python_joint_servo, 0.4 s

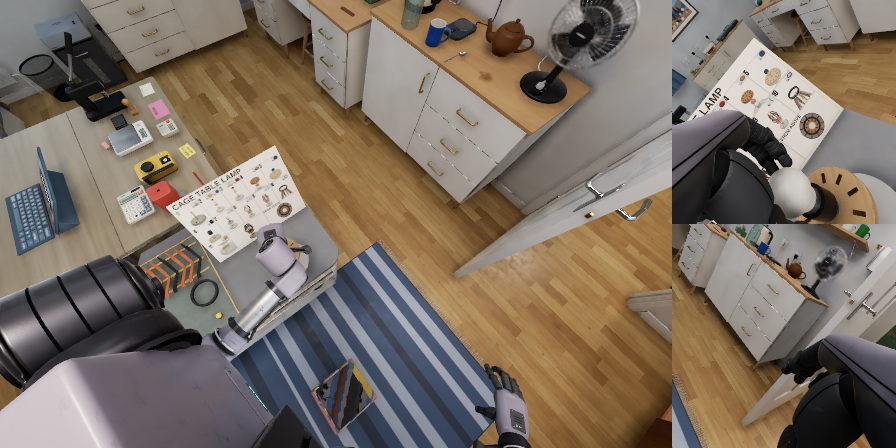R joints -20 30 97 59 -31 -36, 387 -375 158, 21 12 -97, 91 34 23, 96, tips 15 -12 123, 26 106 124, 5 106 125, -16 106 122, -40 102 103. L joints -27 -4 116 -38 -77 63, 261 350 226, -10 3 -99, -46 -89 2, 52, tips 15 -13 124, 23 -80 125, 5 -80 125, -11 -40 66, -27 -37 59. Torso joints 639. Base. Head 44 67. Camera 202 40 1008, 28 27 -92, 69 -72 0
right.servo_j([-0.347, 0.529, 1.692, 1.032, -0.534, -0.628])
right.gripper.move(0.096)
right.move_thumb(0.015, -0.012, 0.123)
right.move_index(0.026, 0.106, 0.124)
right.move_middle(0.005, 0.106, 0.125)
right.move_ring(-0.016, 0.106, 0.122)
right.move_little(-0.040, 0.102, 0.103)
left.servo_j([-0.468, -0.070, 2.029, -0.666, -1.347, 1.094])
left.gripper.move(0.052)
left.move_thumb(0.015, -0.013, 0.124)
left.move_index(0.023, -0.080, 0.125)
left.move_middle(0.005, -0.080, 0.125)
left.move_ring(-0.011, -0.040, 0.066)
left.move_little(-0.027, -0.037, 0.059)
torso.move(0.639)
base.move(0.000, 0.000, 0.000)
head.move(0.768, 1.172)

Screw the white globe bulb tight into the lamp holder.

right.servo_j([-0.347, 0.530, 1.692, 1.035, -0.535, -0.628])
right.move_index(0.026, 0.105, 0.124)
left.servo_j([-0.270, -0.093, 1.880, -0.716, -1.805, 1.787])
left.gripper.move(0.042)
left.move_thumb(0.015, -0.020, 0.124)
left.move_index(0.022, -0.074, 0.125)
left.move_middle(0.005, -0.074, 0.125)
